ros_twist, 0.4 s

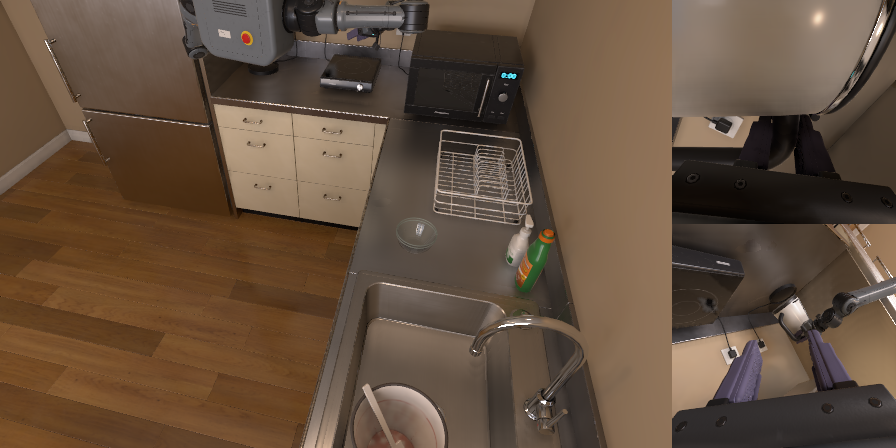R 463 -229 1268, 22 83 -52, -86 42 31, 51. L 695 331 1207, 98 19 -1, -6 35 93, 27. Base. Camera -1284 -948 1917, 66 30 -69, 42 -91 1

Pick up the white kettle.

right_twist: {linear: {x: 0.000, y: 0.000, z: 0.000}, angular: {x: 0.00, y: 0.00, z: 0.00}}
right_gripper: {position: 0.052}
left_twist: {linear: {x: -0.105, y: -0.121, z: 0.056}, angular: {x: -0.07, y: 0.02, z: -0.61}}
left_gripper: {position: 0.000}
cmd_vel: {linear: {x: 0.000, y: 0.000}, angular: {z: 0.000}}
